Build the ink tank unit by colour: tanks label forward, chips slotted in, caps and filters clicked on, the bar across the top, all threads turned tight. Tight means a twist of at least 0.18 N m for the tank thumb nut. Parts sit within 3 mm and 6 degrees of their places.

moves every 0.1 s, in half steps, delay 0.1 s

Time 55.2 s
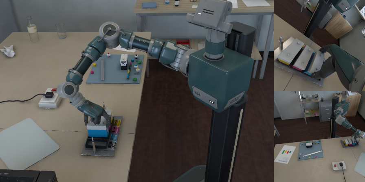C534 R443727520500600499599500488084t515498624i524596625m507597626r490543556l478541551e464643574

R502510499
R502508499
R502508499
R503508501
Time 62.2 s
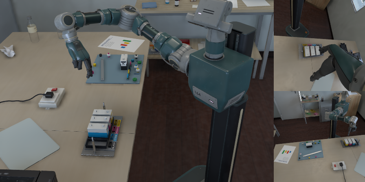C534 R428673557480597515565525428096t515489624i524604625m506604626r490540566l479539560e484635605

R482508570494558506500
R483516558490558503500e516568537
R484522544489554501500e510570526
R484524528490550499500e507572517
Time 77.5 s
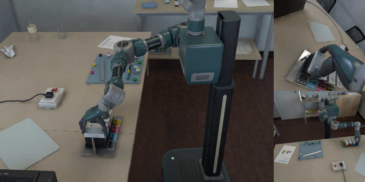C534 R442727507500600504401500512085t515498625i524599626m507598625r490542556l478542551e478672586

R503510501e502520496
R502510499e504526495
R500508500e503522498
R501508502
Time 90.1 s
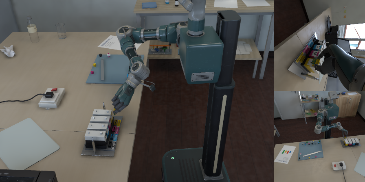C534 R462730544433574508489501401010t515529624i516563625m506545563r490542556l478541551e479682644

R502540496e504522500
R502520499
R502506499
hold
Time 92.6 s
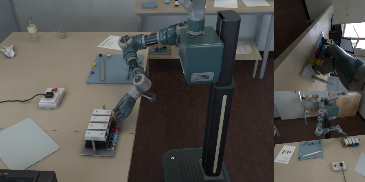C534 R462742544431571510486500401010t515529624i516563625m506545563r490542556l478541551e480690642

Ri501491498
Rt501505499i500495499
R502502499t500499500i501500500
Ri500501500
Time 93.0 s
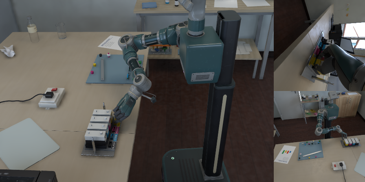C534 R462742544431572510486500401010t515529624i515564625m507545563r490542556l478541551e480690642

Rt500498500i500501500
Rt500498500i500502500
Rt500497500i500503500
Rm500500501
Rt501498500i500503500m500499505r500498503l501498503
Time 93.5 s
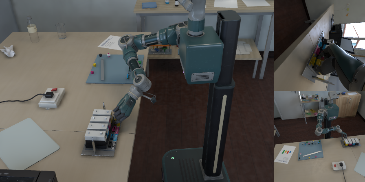C534 R462742544431572510486500401015t514526624i516567625m507545563r490542556l478541551e480690642

Rt501498500m500500506r500498506l500498505
Rt501499500m500500506r500499505l500499504
R502484499t500499500i499501500m500500506r500500502l500500502
R501460497m500499505r500500502l501500502
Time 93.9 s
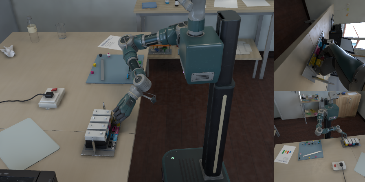C534 R462742544431572510486500401018t515524624i516570625m507544569r490540561l478539555e480690642

R501440497e488460500
R502428499r500500502e487448501
R499430514r500500502l500500502
R492440539r500500502
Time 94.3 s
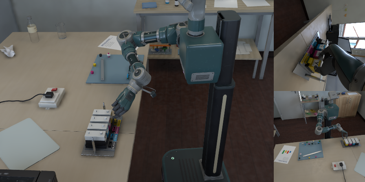C534 R462729544431572509487500401018t515524624i515570625m507543574r490540563l479539557e478680644

R483458574r500500502l500500502
R477480605
R476498624e577468631
R479506629501498497500
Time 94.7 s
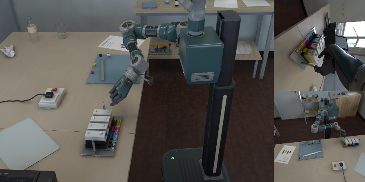C534 R459722558431572510486500401018t515524624i515570625m507543574r490540565l478539559e484675659

R486510628
R490510628
R494512628
R498512630
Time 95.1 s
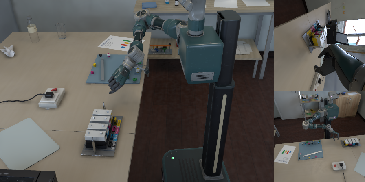C534 R455724586432572509488500401018t515523624i515570625m507543574r490540566l478539559e507669684

R503512630500500500500
R510510630
R514508621
R515508611
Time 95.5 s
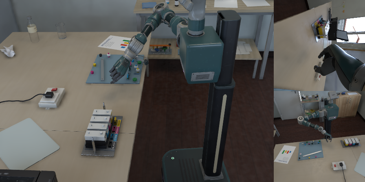C534 R456727614432573509488501401018t515523624i515570625m507543574r490540566l478539559e535665698

R518510605
R523512604502500499500e599512501
R527510604e595516497
R532508608502498499500e596524491
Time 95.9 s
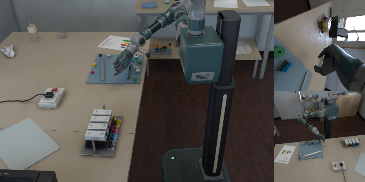C534 R461729641433573509488501401018t515523624i515570625m507543574r490540566l478539559e563667700

R540510615
R547510618
R552510620502498499500
R553512613
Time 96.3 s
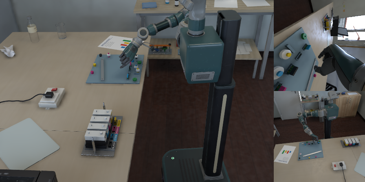C534 R468731663433574508489501401018t515523624i515570625m507543574r490540566l478539559e578672698

R550514603
R537524573
R519532537
R507526512
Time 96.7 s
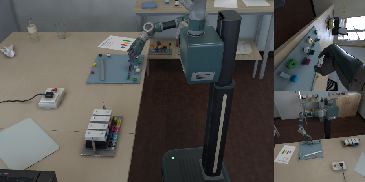C534 R479734684433574507490500401018t515523624i515570625m507543574r490540566l478539559e589677693

R501512502
R501502497501500497500
hold
hold
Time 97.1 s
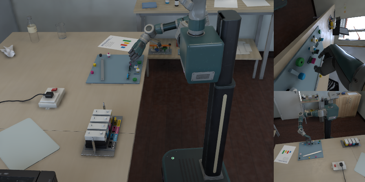C534 R480738686433574508490501401018t515523624i515570625m507543574r490540566l478539559e589678693

R499506498
R499512498501498502500
R499518498
R502518499t500502500i500497500
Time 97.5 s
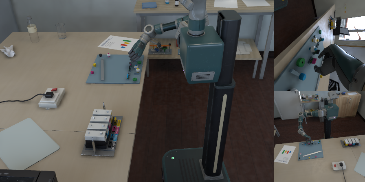C534 R480740685433574507491501400018t515523624i515570625m507543574r490540566l478539559e588678694

R502514499t500504500i500495500
R501508497i500495500
R499502498t500503500i500495500
Rt500503500i501495500
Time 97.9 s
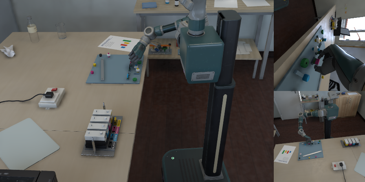C534 R480743686433574507491501400012t515527624i515566626m507543574r490540566l478539559e587679694

Rt500503500i501494500
R501496497t500499500i500497499
R499476494t500504499i500494498r500500499
R496454484t500509498i501490497m500500497r500500497l501500497
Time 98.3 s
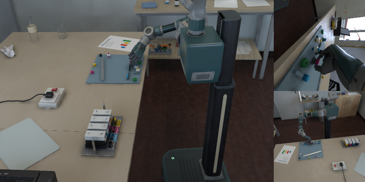C534 R480742685433574507491501400011t515527624i515564626m507543574r490540566l478539559e587679694

R480444449t501512497i502490497
R465450410m500500497r500500497e476484511
R454466383t501512497i501489497m500500497r500500497l501501498
R454480374i501489497m500500497l501501498
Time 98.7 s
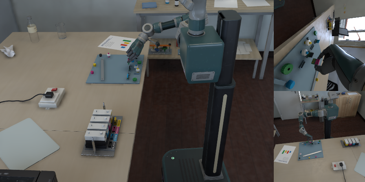C534 R476733676433574508490502400010t515528624i516562625m507543571r490540563l479539557e586675695

R456484371498500501500m500500497r500500497l500501498
R460484369
R469484373m500500497r500501497l500500498
R474484377
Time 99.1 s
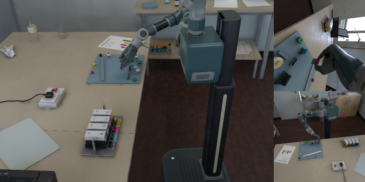C534 R466729650433574508490502400010t515528624i515562625m507544567r490540559l479540554e570668700

R478484381m500500497r500501498l500501498
R481486382
R484486383
R486486374t502512497m500501499r500501499l500501499e370494473
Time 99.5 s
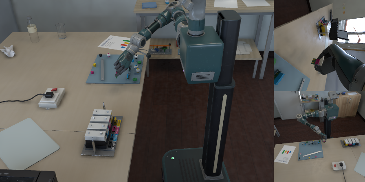C534 R460726625433574508490502401010t515528624i515562625m507544564r490541557l478541552e548665700

R486486367499500498500
R490484365
R494484365500502500500
R499482365e367510412
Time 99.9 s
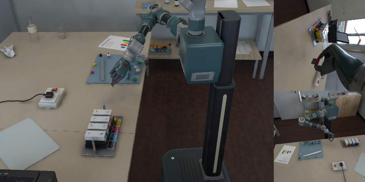C534 R456723594433574508490502401010t516528624i515562625m507545563r490542556l478542551e511666687

R502482363e374510392
R505484364e387508383
R509486363e402510376
R514486363e415508364
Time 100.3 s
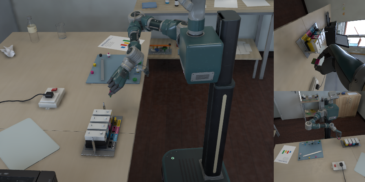C534 R456719565433574509489501401010t516528624i515562625m507545563r490542556l478542551e486668663

R518490366e432510364
R521500371e449516366
R519516392e468524387
R514538432e486534427
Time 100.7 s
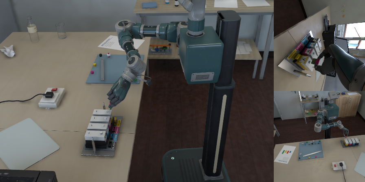C534 R458718541433574509488501401010t516528624i515562625m507545563r490542556l478542551e476670640

R507556468e499544466
R504566491e505546488
R503564498e507540496
R503556501
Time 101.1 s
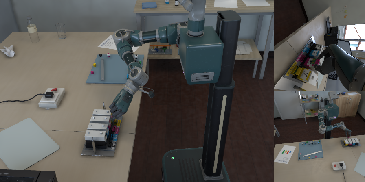C534 R460728531433574509489501401010t516528624i515562625m507545563r490542556l478542551e474678630

R502538499
R502520499
hold
hold
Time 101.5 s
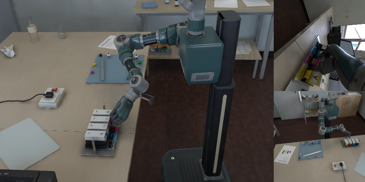C534 R460737531433574508489501401010t516528624i515562625m507545563r490542556l478542551e475683630

hold
R502500496501500502500
R501502495504500502500
R503504494504498502500
R502506496503498501500
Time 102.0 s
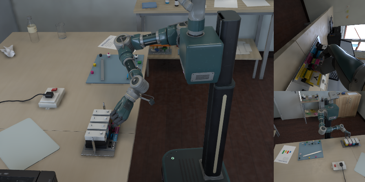C534 R460737531432573509489502401010t516528624i515562625m507545563r490542556l478542551e475683629

R502508499
R502510499t500512497r499501500
R502510499
R503512498
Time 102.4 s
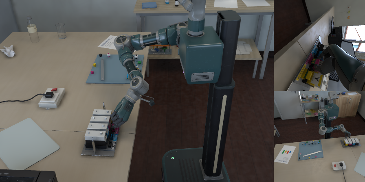C534 R460739531432573509490503401010t515528624i515562625m507545563r490543556l478542551e475684629

R502510499
R501510497
R501506497
R503504498
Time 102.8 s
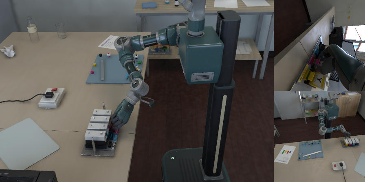C534 R460741531432573509490503401010t515528624i515562626m507545563r489543556l478542551e476686629

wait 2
Rt501510497i501491497
Rt501504499i501496499
Rt500499500i500501500
Rt500499500i500501500
Rt500498500i500502500
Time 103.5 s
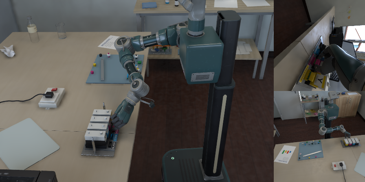C534 R460742531432573509490503401012t515527624i515564626m507545563r489543556l478542551e476686629

Rt500498500i500502500
Rt500496500i500505500m500500501
Ri500505500m500499505r500500503l500500503
Rt501499500m500498507r500498506l501498505
Rm499499507r500499504l501497506
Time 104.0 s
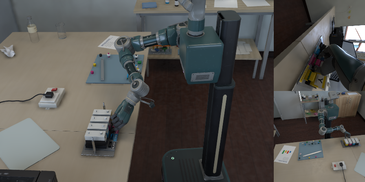C534 R460742531432573509490503401018t514523624i515569626m507544565r490543557l478542552e476686629

R502498499t500500501i500501500m499500506r500498505l500499503
R502478499l500500502
R501454497t500499500r500499503l500500502
R501434497r500500502e490454499
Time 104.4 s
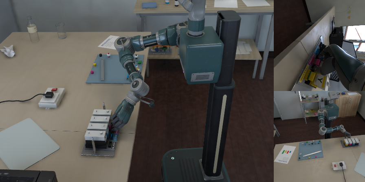C534 R460739531432573509490503401019t515523625i515571626m506543573r490540564l478540557e475684629

R502426499r500500502e489446501
R498430520
R489444550
R481464587l501499501
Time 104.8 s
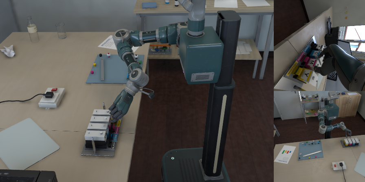C534 R460726532432573509490503401019t515523624i515571626m506543573r490540566l478540559e474675631

R479486616e539476630
R482504630e558486637
R487512634e575488639
R493514633499502498500e591490635
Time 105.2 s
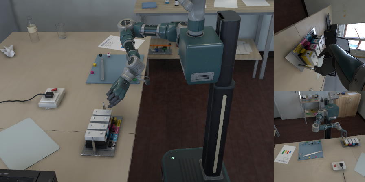C534 R456722555432573509490503401019t515523624i515571626m506543574r490540566l479539560e482670655

R499514632e604488625
R505516630e618488617
R513516631500500500500e630486603
R519516630e639482591
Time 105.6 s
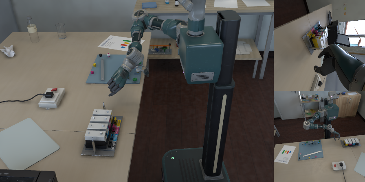C534 R455725583432573509489502401019t515523624i515571626m506543574r490540566l479539560e503668681

R525516629
R531516627
R537516626499502498500
R538512614
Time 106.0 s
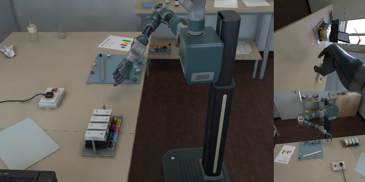C534 R461729611433573509490502401019t515523624i515571626m506543574r490540566l479539560e534665698

R536508599e628504510
R535508590501500502500e609492502
R539512588e601486495
R543516588502500499500
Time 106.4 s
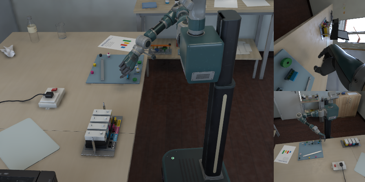C534 R469731634433574508489501401019t515522624i515571626m506543574r490540566l479539560e562666701

R534522564502500499500
R521530532
R509528511
hold
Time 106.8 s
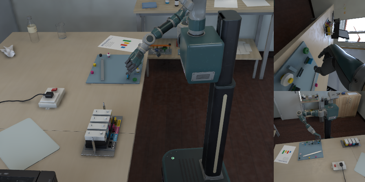C534 R476737648433574508489501401020t515522624i515571626m506543574r490540566l479539560e576665699

hold
hold
hold
hold
hold
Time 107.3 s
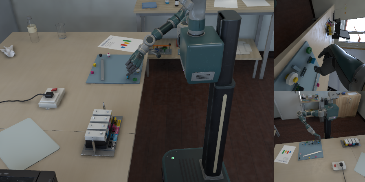C534 R476738648433574508490501401020t515522624i515571626m506543574r490540566l479539560e576665699

R500498496
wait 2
R498508497
R498516497
R499520498
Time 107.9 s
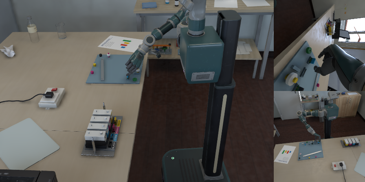C534 R476738648433574508490501401020t515522624i515571626m506543574r490540566l479539560e575665699

R502520499t500502500i500496500
R501514497t500505500i500494500
R501508497i500494500
Rt500504500i500494500
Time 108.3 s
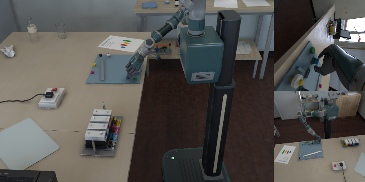C534 R476742648433574508490501401016t515524624i515568626m506543574r490540566l479539560e573666699

R501500497t500504500i500494500
Rt500504500i500498499
R501496497t500502499i500495498
R500476496t500506498i501491497m500500498r500500498l500501498
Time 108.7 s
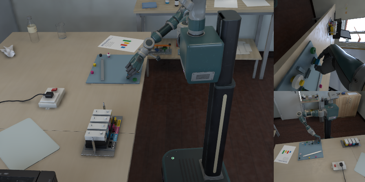C534 R476743648433574508490501401011t515528625i515564626m506543574r490540566l479539560e573666699

R497452490t501511497i502487497m500500497r500500497l501500497
R486424471500498500500i502489497m500500497l501500497
R471408450t501512497m500500497r500500497l501501497
R457416425m500500497r500500497l501501498
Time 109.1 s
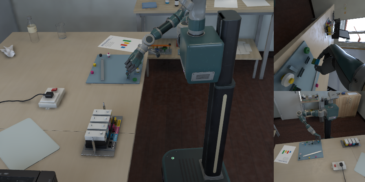C534 R474731645433574508490501400010t515528624i516562625m506544571r490540563l479539557e573663699

R448434405m500500497l500500498
R444452389m500500497r500500497l500500498
R445464384
R452476380m500500497r500501497l500501498
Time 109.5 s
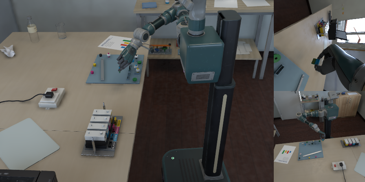C534 R464719628433574508490502401010t515528624i516562625m506544568r490540560l479540554e556664701

R457484377
R464490373m500500497r500501498l500501498e354510454
R471494372e359512438
R477496370e366518422
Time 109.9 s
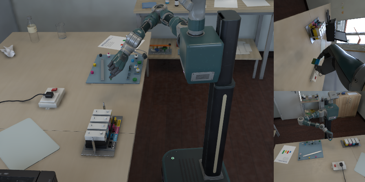C534 R453715600433574508489502401010t515528624i516562625m506544564r490541557l478541552e517667691

R485500368t502511497m500501499r500501499l500501499e375524410
R492500369e385520400
R499498369
R506496370r500502499
